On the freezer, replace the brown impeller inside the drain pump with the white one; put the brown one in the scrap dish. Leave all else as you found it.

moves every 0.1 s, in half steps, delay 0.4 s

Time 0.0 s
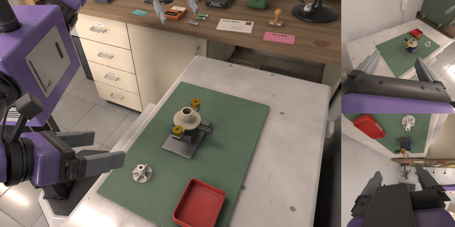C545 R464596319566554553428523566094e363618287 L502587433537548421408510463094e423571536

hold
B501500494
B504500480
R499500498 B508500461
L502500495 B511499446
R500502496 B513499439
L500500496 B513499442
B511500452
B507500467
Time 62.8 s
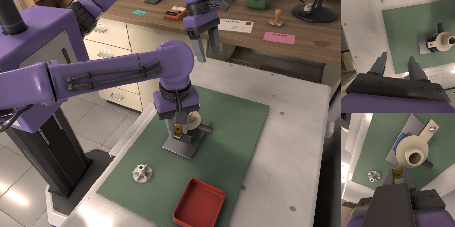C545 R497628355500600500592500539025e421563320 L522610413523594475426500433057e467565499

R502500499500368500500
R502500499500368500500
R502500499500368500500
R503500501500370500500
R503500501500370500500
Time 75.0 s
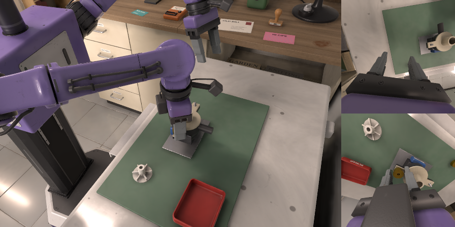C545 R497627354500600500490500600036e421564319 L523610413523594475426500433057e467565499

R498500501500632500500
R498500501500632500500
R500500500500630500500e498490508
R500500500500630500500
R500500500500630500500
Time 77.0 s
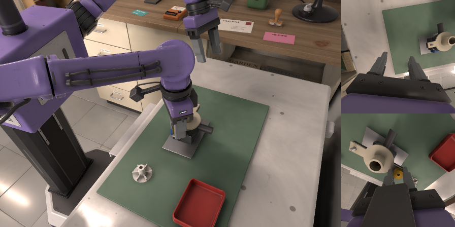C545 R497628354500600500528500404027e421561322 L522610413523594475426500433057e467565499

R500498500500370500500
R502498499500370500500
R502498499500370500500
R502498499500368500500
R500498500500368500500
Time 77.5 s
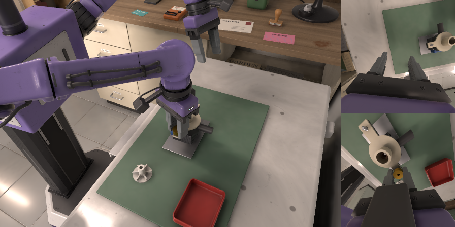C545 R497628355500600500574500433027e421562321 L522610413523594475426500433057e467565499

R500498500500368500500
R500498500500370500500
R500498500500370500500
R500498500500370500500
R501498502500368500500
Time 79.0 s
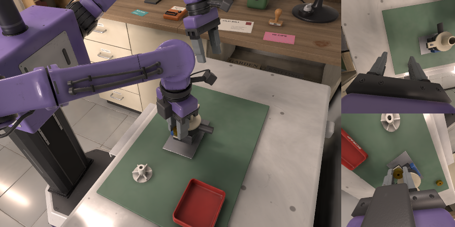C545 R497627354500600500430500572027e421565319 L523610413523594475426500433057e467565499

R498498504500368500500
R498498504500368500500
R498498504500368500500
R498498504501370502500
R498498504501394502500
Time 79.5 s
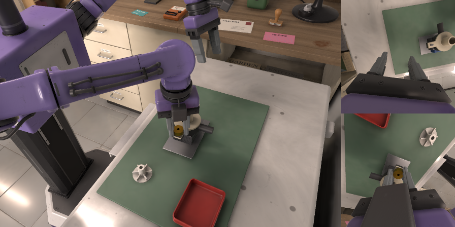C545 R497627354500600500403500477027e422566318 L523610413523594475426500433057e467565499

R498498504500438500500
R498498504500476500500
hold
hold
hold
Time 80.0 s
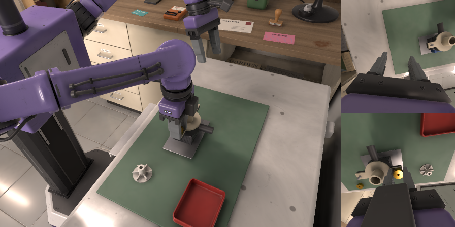C545 R498627354500600500466500406027e422566318 L523610413523594475426500433057e467565499

R497498502500500500510
R497498502500500500509
hold
hold
R500500500500524500500
R500500500500564500500
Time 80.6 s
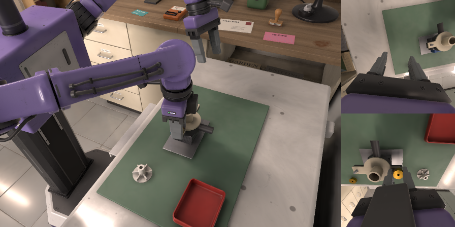C545 R498627354500600500476500403037e422566318 L523610413523594475426500433057e467565499

R500500500500598500500
R500500500500614500500e499494506
R500500500500620500500
R500500500500620500500
R500500500500620500500
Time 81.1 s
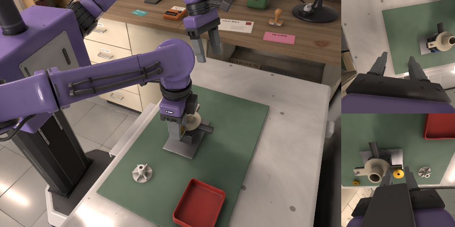C545 R497627354500600500462500407036e422566318 L523610413523594475426500433057e467565499

R500500500502620499500
R499500498502620499500
R499500498500620500500
R499500498500620500500
R500500500500622500500
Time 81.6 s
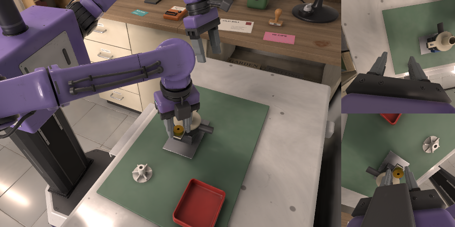C545 R497627354500600500403500474036e422565319 L522610413523594475426500433057e467565499

R502500499500620500500
R502500499500620500500
R500500500500620500500e499492506
R500500500500620500500
R500498500500620500500
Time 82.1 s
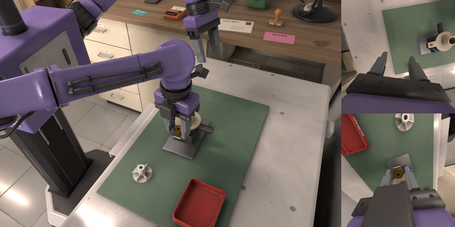C545 R497627354500600500422500563036e422565318 L523610413523594475426500433057e467565499

R500498500500620500500
R500500500500598500500
R500500500500558500500
hold
hold
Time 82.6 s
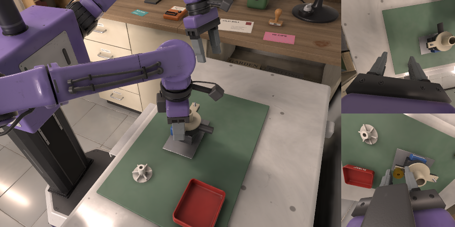C545 R497627354500600500506500600036e421564319 L522610413523594475426500433057e467565499

R500500500500500500464
hold
hold
hold
R500500500500474500500
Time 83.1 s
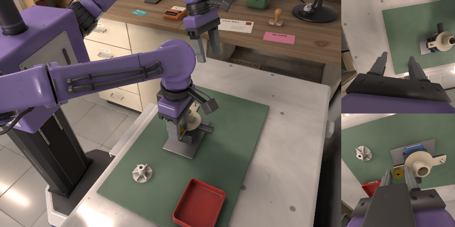C545 R498627354500600500548500588036e421564319 L522610413523594475426500433057e467565499

R500500500500430500500
R500500500500392500500
R500500500500374500500
R499500498500370500500
R499500498500368500500
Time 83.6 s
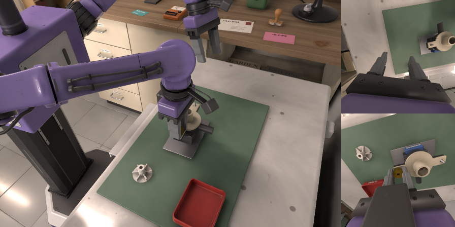C545 R498627354500600500545500589025e421564319 L522610413523594475426500433057e467565499

R499500498500368500500
R499500498500368500500
R499500498500368500500
R499500498500368500500
R501500497500368500500
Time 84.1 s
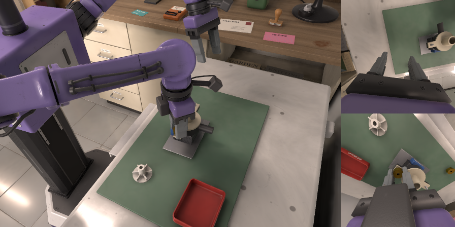C545 R498627354500600500455500589025e422565319 L523610413523594475426500433057e467565499

R501500497500368500500
R501500497500368500500
R502500499500368500500
R502500499500368500500
R502500499500368500500
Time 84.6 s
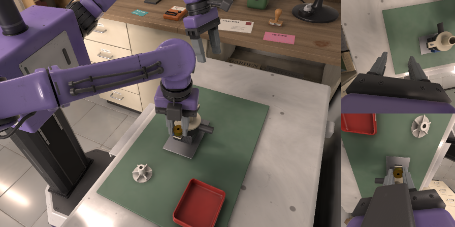C545 R497627354500600500400500507025e422566318 L522610413523594475426500433057e467565499

R502496499500392500500
R502492499500436500500
R502490499
hold
hold
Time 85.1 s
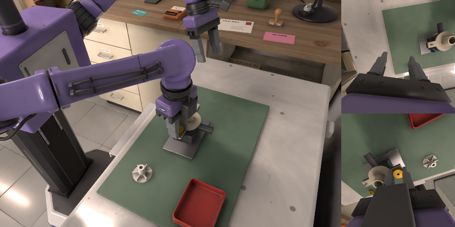C545 R497627354500600500443500418025e422566318 L522610413523594475426500433057e467565499

hold
R498478489499516498500 L489502472
R492464477499532498500 L476506442
R482466443499544498500e465478473 L462508410
R468488415502546499500e453486454 L456510393
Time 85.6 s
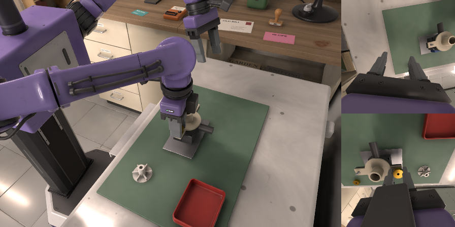C545 R497626354499600500468500405025e422566318 L522610413523594475426500433057e467565499

R462500395502548499500 L453510385500498500500
R460510392501546502500 L453512385
R461522397499546503500 L453510385
R465540406499546503500 L454512389
R473566429500546500500 L457510399
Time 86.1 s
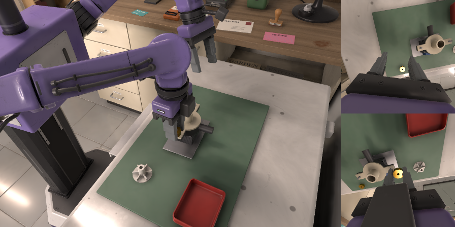C545 R495621346501600500448500415025e417563314 L517612400523594475426500433057e469562489

R484588453500546500500 L464508416
R491592479500544500500 L478504448
R498582494498542501500 L490502478
R500558500499528498500
R499538503499514498500
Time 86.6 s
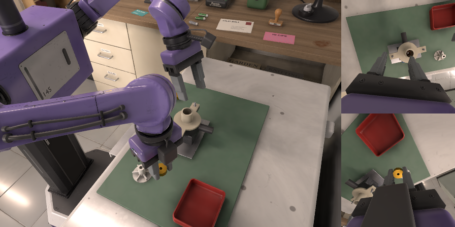C545 R487628323500600501421500439025e406566301 L507614374523594476427501432057e471560468

R498518501
hold
hold
hold
hold
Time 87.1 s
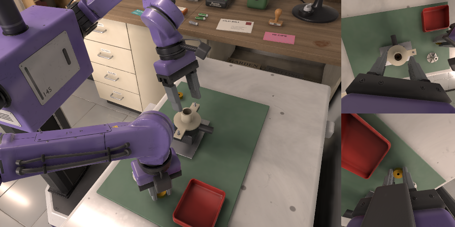C545 R486645321500600500407500462025e406573298 L504615367523594475426500432057e471561462

hold
R501502502 L500500500
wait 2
L502528496500498500491
L504554495500496500500
L504570495
L502560496498496501500
L502540499
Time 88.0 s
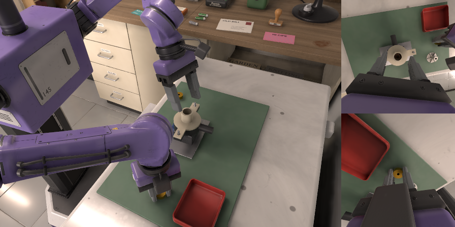C545 R485646321500600500407500463025e406573298 L504615367523594475426500432057e471561463

L500518500
hold
hold
R500502500500500500519 L500498500500500500460
L500500500500500500460
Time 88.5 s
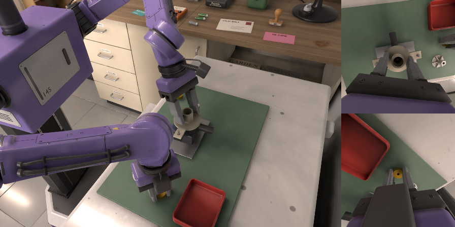C545 R485646321500600500407500463025e406573298 L504627366523594475428500430048e473565461

L500500500500500500460
L500500500500500500490
R501486502500508500500 L500500500500500500490
R501462502500524500500 L500500500500500500490
R505434511500538500488 L500490500
R508412523500544500500 L500470500
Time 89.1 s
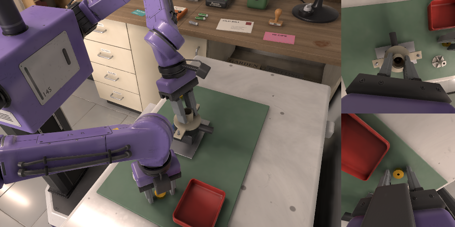C545 R485646321500600500407500463044e407574298 L504627366523594475428499430030e474565461

R515402541500546500500 L505450508
R520404556500546500500 L513438523
R528422575500546500500 L529448548
R536448591500544500500 L548470576
R541474602500544500500 L563492600
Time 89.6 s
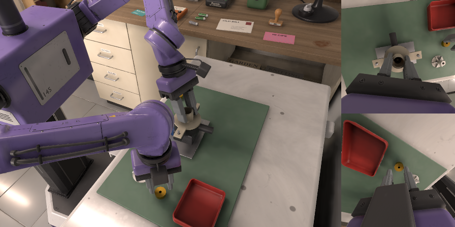C545 R486636322500600500402500481032e406570300 L504626366523594475428499430030e473565461

R543494608500544500500 L570502610e499506582
R543504608500546500500 L569512608
R541506607502546499500 L561528601502500499500
R539506599502546499500 L549556582
R534506588502544499500 L535588556
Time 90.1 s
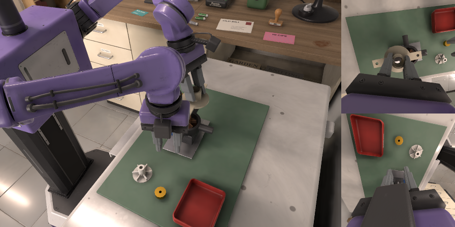C545 R493621339500600500401500517032e414563311 L512616378524594475428499430030e472563472

R526504565500556500500 L520608530
R515502533500578500500 L508606512
R504500509501600497500 L501586502
R499500498501610497500 L497560499
R499498498499612498500 L497534499
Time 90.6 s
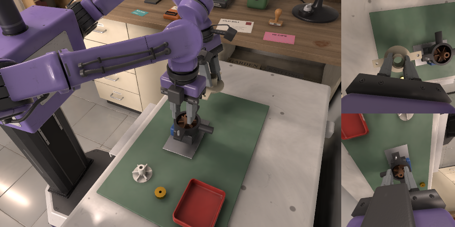C545 R502621363500600500414500551032e426565327 L525625399524594475428500430030e473568487

R500500500500610500500
R500500500500590500500 L500504500
R500500500500554500500
hold
hold
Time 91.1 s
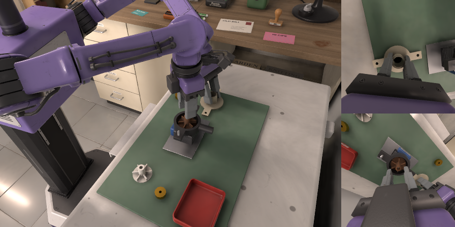C545 R504622367500600500470500596032e428565330 L526643400524594475428500430030e476575488

hold
hold
L500502500500500500526
hold
hold
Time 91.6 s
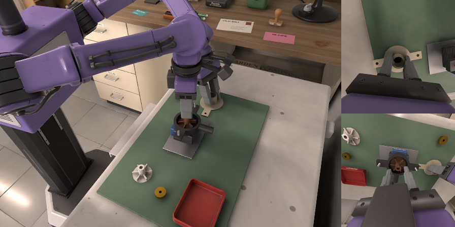C545 R504622367500600500511500599032e428565331 L526644401524594475428500430030e476575488

hold
L501490497493506497500
L500476493484516494500
L499464491475526490500
L495458492469530489500
L492458491466530489500
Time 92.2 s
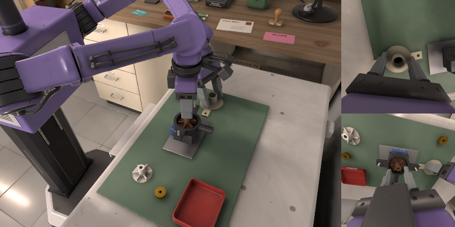C545 R504622367500600500511500599032e428565331 L526644401524594475428500430056e476575488

L487462487466530489500
L483466485467532490500
L480468484468532488500
L475470483468532488508
L469472482466530489500
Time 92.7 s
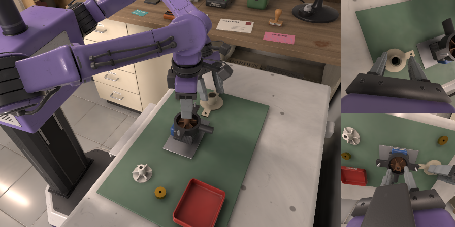C545 R504622367500600500511500599032e428565331 L525637399523586454417493445056e474579498

L466474481467530490500
L464476481467532490500
R499508498 L462478479467532490500
R499526498 L462478479466532489500
R500540500 L464480478466530489500
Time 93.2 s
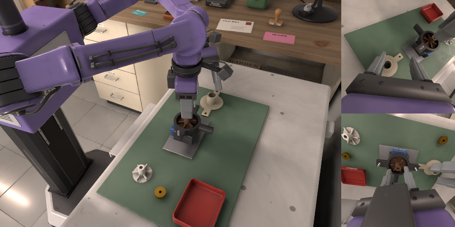C545 R504622367500600500511500599032e428565331 L520630395516569429405491469064e471587507

R500546500 L466482477466530489500
R500536500 L469486470472528490500
R500520500 L469490460478522493500
L472498442488512496500
L477508422
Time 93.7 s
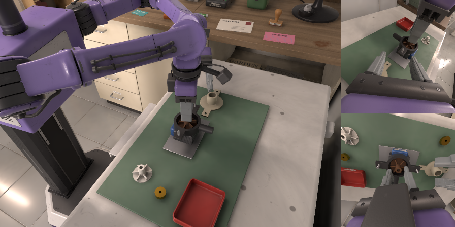C545 R504625367500600500511500599032e428567330 L512624391501548412400494495064e469596512

R499500498500500500468 L483514413
L488518417
R500500500 L494522437
L496524464
R500496500 L498522487
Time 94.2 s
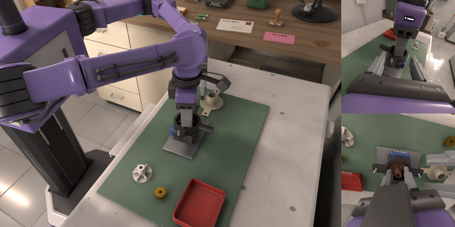C545 R504630367500600500511500599032e429569329 L505623380490534407401500510064e473603506

R500490500
R500482500
R500476500
R500468500
R500462500
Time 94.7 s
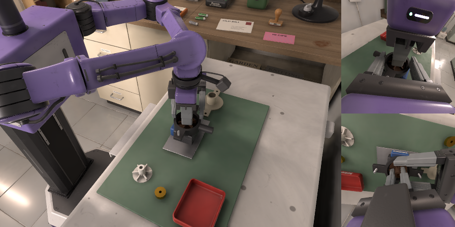C545 R504630367500600500511500599016e429569329 L504627367491534406400500510064e478604497

R500456500
R500448500
R498440501
R497466499e494484509
R502500499e498494504
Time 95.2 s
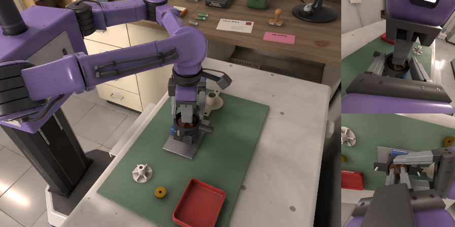C545 R504627367500600500511500599016e429568330 L504627367491533406400500510064e478604497

hold
hold
hold
R502490477500490500500 L502494513
R504482455500480500500 L505478530
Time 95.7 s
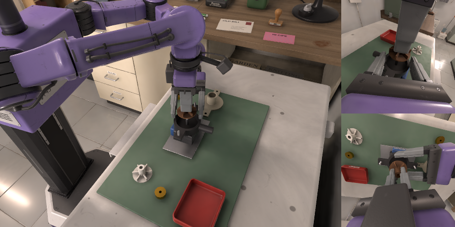C545 R503618367500600500511500599016e427564332 L503627367491533406400500510064e478604497

R507482419500470500500 L510470566
R507492397500464500500 L509470594
R509500382500462500500 L510478606500502500500
R511504378500462500500 L509484594
R511506375500462500500 L506492561
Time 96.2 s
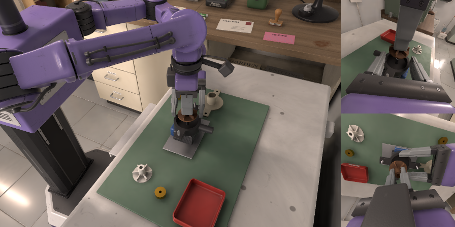C545 R504618364500600500505500600016e427563330 L504626369491534406400500510064e477603498

R511508375500462500500
R508512377500462500500
R510520384500460500500
R507540402498458501500
R507560423497458499500
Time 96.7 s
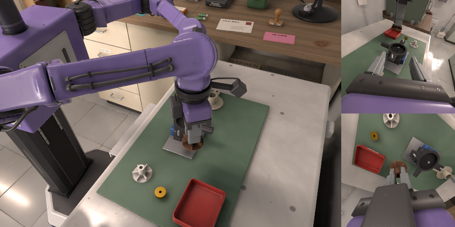C545 R506618338500600500477500597016e424566321 L506621389490534406401500510064e469603513

R504574452499462498500
R502572474499470498500
R502550492500482500500
R500522500500492500500
hold
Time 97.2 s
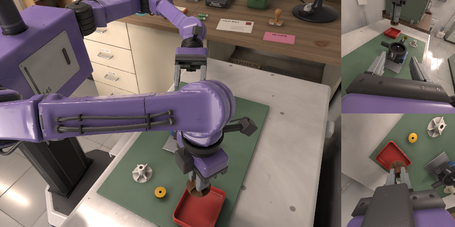C545 R508624314500600500448500585016e424572316 L506621390490534407401500511064e469603513

hold
hold
R501520502 L512502504511490502500
R504538502 L524504508522480507500
R502544503 L532504512528472510500
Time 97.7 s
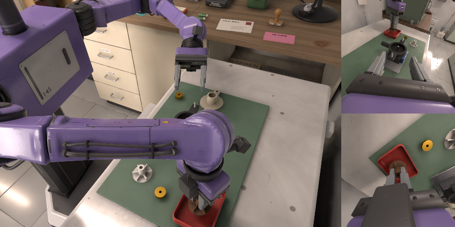C545 R508634311500600500436500577016e424576313 L506621390490534407401500511064e469603513

R501534502 L533504514531470511500
R500520500 L534504516530470509500
L534504516530470509500
L534504516531470511500
R499502498500500500518 L533504514531470511500
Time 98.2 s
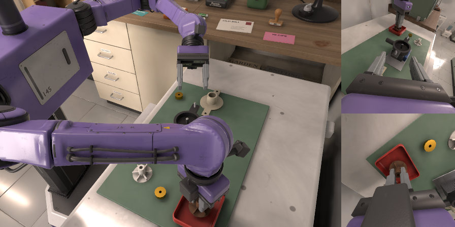C545 R509639311500600500436500577016e425579313 L509622391497543410400495501064e469599513

L532506515531470511500
R499498498 L530506516530472509500e508452468
R500474500 L527508516530472509500
R496450505 L524510515530470509492
R476436518 L520514516531470511500
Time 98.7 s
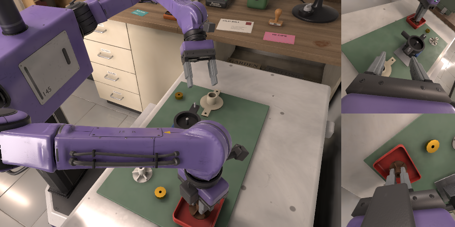C545 R509642311500600500436500577018e425580313 L517623394512564424403490476064e470589510

R450440533500498500500 L517516515531470511500
R427460546500484500500 L513520513531472511500
R412482555500468500500 L509522511530470509500
R406498561501458502500 L505526511530470509500
R404502565501454502500e433472463 L502526511527472509500
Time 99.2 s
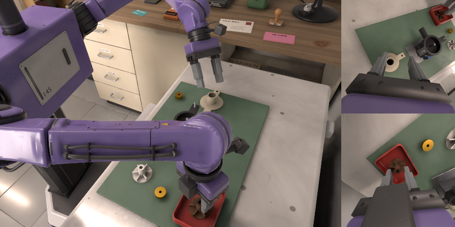C545 R508635312500600500436500577034e424576312 L523625398522581445412491452056e472579502

R406502564501454502500 L502518506519482507500
R407504563501454502500 L499508503509492503500
R420510553501454502500
R438516543501456502500
R463514524501470502500
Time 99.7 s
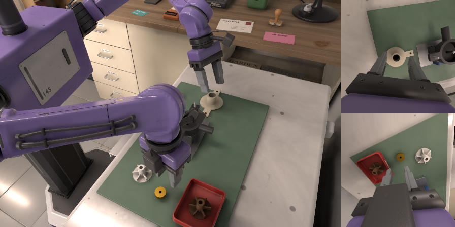C545 R489630324501600500421501561034e408567302 L525630401524592471426498432056e474572491

R483508511
R497502502
hold
hold
R501522502 L502528499500500500492
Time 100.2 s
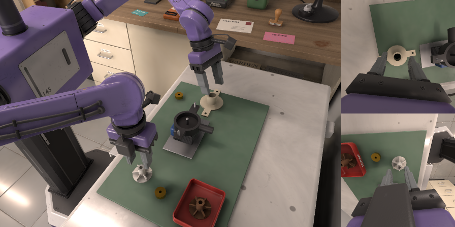C545 R473632335501600500405501531034e399566297 L525631401524594475429500430056e474571489

R503542501 L502554496
R503556498 L502570496
R503550498 L502562496500502500500
R500532500 L500540500
hold
